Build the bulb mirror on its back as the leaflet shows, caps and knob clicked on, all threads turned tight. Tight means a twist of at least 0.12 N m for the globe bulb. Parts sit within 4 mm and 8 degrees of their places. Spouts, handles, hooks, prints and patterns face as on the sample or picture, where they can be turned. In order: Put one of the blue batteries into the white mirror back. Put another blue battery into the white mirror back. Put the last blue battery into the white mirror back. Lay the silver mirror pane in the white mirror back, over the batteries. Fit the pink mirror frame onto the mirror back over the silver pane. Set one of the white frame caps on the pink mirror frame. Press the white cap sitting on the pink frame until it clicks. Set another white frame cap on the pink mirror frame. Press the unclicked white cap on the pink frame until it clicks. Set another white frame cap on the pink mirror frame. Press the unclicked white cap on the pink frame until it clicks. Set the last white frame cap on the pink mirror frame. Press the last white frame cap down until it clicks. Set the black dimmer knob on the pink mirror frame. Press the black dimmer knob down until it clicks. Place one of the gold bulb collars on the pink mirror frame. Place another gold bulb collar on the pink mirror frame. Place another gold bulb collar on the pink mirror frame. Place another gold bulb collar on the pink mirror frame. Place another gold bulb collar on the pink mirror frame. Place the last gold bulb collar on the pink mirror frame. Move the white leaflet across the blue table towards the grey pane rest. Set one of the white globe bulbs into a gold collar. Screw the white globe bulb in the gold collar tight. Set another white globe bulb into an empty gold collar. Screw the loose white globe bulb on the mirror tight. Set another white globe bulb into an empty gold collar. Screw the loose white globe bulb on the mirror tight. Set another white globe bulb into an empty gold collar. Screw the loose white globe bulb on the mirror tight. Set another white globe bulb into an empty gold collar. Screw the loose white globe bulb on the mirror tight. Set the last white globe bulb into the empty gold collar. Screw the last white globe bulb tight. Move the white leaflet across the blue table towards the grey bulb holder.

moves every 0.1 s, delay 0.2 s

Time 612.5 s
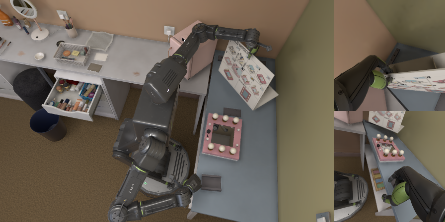C560 R533830327487597523579496561027t515518624i515575626m506543574r490540566l479539559e449785282 L628769499493599492437489423000t511459623i523452624m508444626r490456556l478459551e550741517

hold
Lt506473487i494514493m500514492
L499498498m496513493
hold
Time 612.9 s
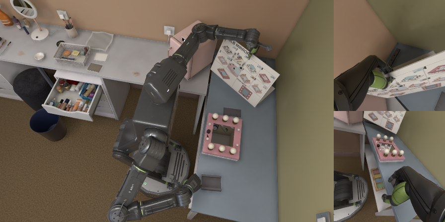C560 R533830327487597523579496561027t515518624i515575626m506543574r490540566l479539559e449785282 L628769499493599492437489423000t513460623i525450625m509446625r490456556l478459551e550741517

L499498498
Lt509473487i499514494m503515492
hold
Li497516492m503513493
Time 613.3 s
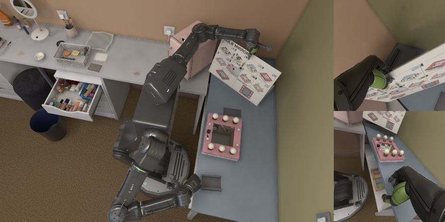C560 R533830327487597523579496561027t515518624i515575626m506543574r490540566l479539559e449785282 L628769499493599492437489423000t511460623i521448625m501447625r490456556l478459551e550741517

L500500500
L501503501
L503508502499500500500m496512493
L504512502
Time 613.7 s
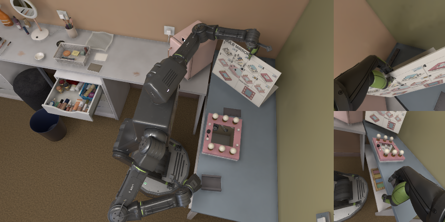C560 R533830327487597523579496561027t515518624i515575626m506543574r490540566l479539559e449785282 L628769499493599492437489423000t514460623i526450625m509447625r490456556l478459551e550741517

L505515503499500501500
L506516503t507472486m497514492
L506516503499500500500
L505515502499500500500e500500500
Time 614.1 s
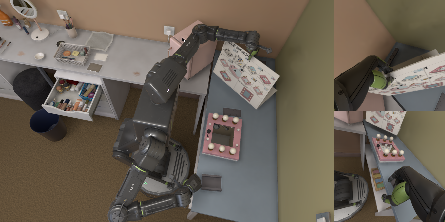C560 R533830327487597523579496561027t515518624i515575626m506543574r490540566l479539559e449785282 L630775500492599491437488423000t514460623i525450625m508446625r490456556l478459551e551743517

L504514502
L503512501
L501511501500500500500
L500510500
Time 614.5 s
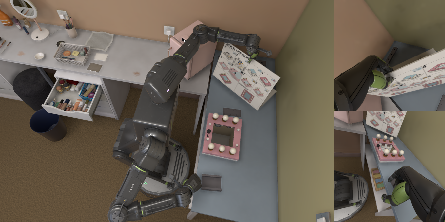C560 R533830327487597523579496561027t515518624i515575626m506543574r490540566l479539559e449785282 L633782501492599490437487424000t513460623i525450625m505446625r490456556l478459551e551744517

L499509500t509472486i494515493m500515491
L498509499
L500507501499500500500
L503505504499500501500m496513492
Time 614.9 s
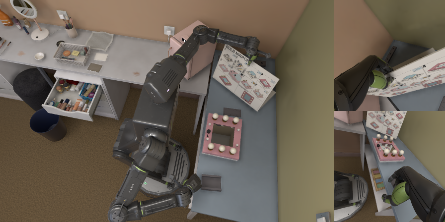C560 R533830327487597523579496561027t515518624i515575626m506543574r490540566l479539559e449785282 L633787502491599490437486424000t514460623i525450625m506446625r490456556l478459551e551745517

L505503507499500501500
L507503508499500501500
L508502509499500501500
L507502509499500501500
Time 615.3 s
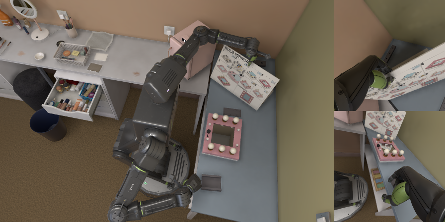C560 R533830327487597523579496561027t515518624i515575626m506543574r490540566l479539559e449785282 L634791503490599488437485424000t514460623i523449625m504447624r490456556l478459551e551746517

L507502509m502514492
L507502509
L507502509500500500500
L507502508499500501500
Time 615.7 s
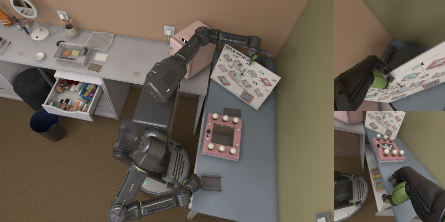C560 R533830327487597523579496561027t515518624i515575626m506543574r490540566l479539559e449785282 L638792507489598486437482424000t514460623i523449625m503447624r490456556l478459551e553746515

L506502507
L504502506
L502501504
L501500502
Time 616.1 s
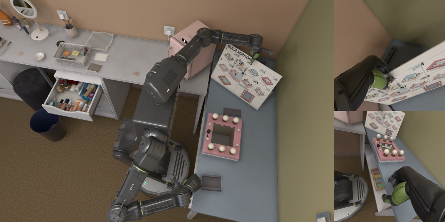C560 R533830327487597523579496561027t515518624i515575626m506543574r490540566l479539559e449785282 L641794511488598485437481424000t514460623i523448625m505447625r490456556l478459551e556747513

hold
hold
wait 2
L501500501
L504501503500501500500
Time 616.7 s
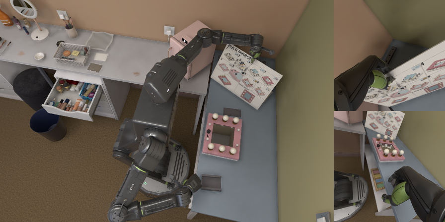C560 R533830327487597523579496561027t515518624i515575626m506543574r490540566l479539559e449785282 L642795512488598485437481424000t514459623i523448625m505447625r490456556l478459551e556747513

L506503504
L506503505500501501500
L506503505500501501500
L505503505500501500500
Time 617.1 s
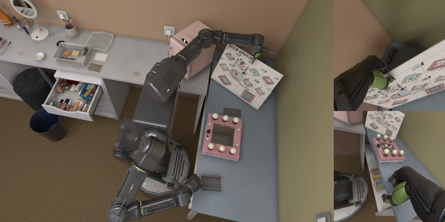C560 R533830327487597523579496561027t515518624i515575626m506543574r490540566l479539559e449785282 L644796514488598485437481425000t514459623i523448626m505447625r490456556l478459551e558747512

L504502504500501500500t508474487i496517491
L503501503500501500500
L501500501
Li493519491
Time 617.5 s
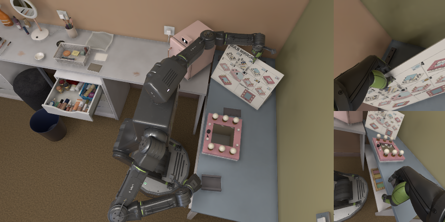C560 R534830327487597523579496561027t515518624i515575626m506543574r490540566l479539559e449785282 L646797516486598484436479426000t514459623i524448625m505447625r490456556l478459551e560748510

hold
hold
L499500500500500500500t506480491i497514493m500511494
Lt502493498i500505498m500504498
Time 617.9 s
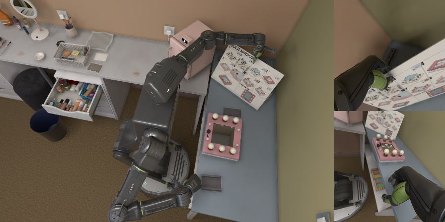C560 R533830327487597523579496561027t515518624i515575626m506543574r490540566l479539559e449785282 L647798516486598485435479426000t514459623i522448626m505447625r490456556l478459551e561748509

Lt501501500i501499500m500499500
Lt501503500i501497500m500497500
Lt501505500i500495500m500495500
Lt501518500i500481499m500483499r500502504l501501504
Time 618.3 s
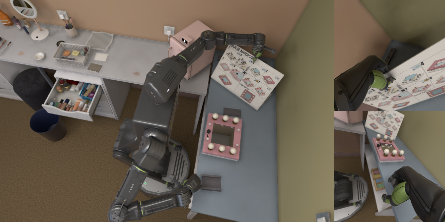C560 R533830327487597523579496561027t515518624i515575626m506543574r490540566l479539559e449785282 L647798517486598484435479427000t514461623i523446626m505445625r490456556l478459551e561748509

Lt500520501m500482500l500501503
Lt500514501i500486500m501487500r500502507l501502505
Lr500501504l500501503
Lt500501500r500500504
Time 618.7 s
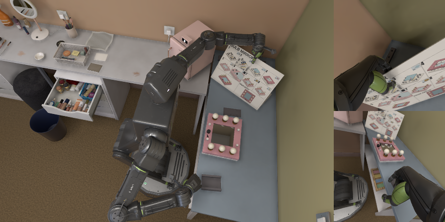C560 R534830327487597523579496561027t515518624i515575626m506543574r490540566l479539559e449785282 L647798517486598484435479426035t515478624i523429625m505428625r490458559l478460554e561748509

Lr500500502l500500502
Lr500500502
Lr500500502l501500502
hold
Lr500501501l500500502
Ll500500501
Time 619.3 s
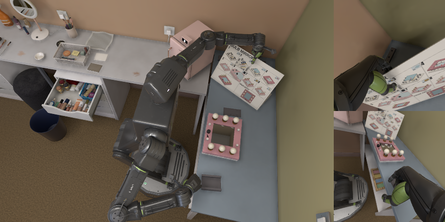C560 R533830327487597523579496561027t515518624i515575626m506543574r490540566l479539559e449785282 L647798517486598484435479426040t515481624i523426626m506426625r490459565l478461558e561748509

L499497500
L501493501
L503489503
L504486504
L504484505
L504480504
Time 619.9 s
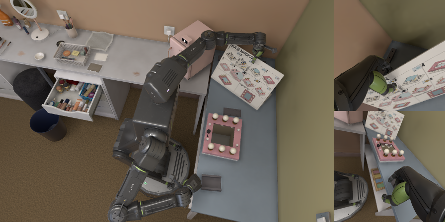C560 R533830327487597523579496561027t515518624i515575626m506543574r490540566l479539559e449785282 L648796517486598484435479427040t515481624i523426626m506426625r490460566l479461559e562747509

L504476503
L502472502e505486493
L500470500
L498475500
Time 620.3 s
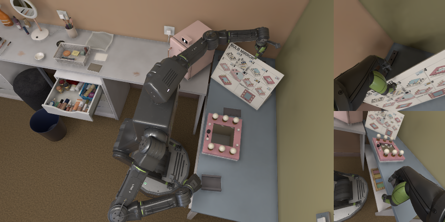C560 R534830327487597523579496561027t515518624i515575626m506543574r490540566l479539559e449785282 L650789519486598484435479427040t515481624i523426626m506426625r490460566l479461559e564745506

L498483500
L499491500
hold
hold
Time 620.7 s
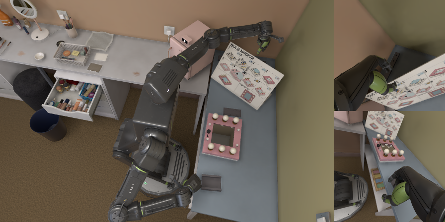C560 R533830327487597523579496561027t515518624i515575626m506543574r490540566l479539559e449785282 L650778519486598484435479427040t515481624i523426626m506426625r490460566l479461559e565740504

hold
hold
hold
hold
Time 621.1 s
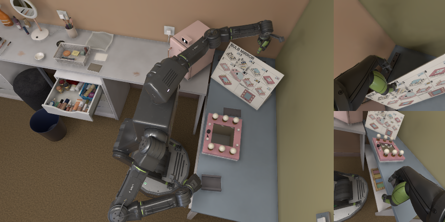C560 R534830327487597523579496561027t515518624i515575626m506543574r490540566l479539559e449785282 L650778519486598484435479427040t515481624i523426626m506426625r490460566l479461559e566740504

hold
hold
hold
hold
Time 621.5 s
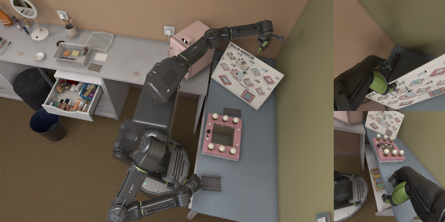C560 R534830327487597523579496561027t515518624i515575626m506543574r490540566l479539559e449785282 L650778519486598484435479427040t515481624i523426626m506426625r490460566l479461559e566740504

done
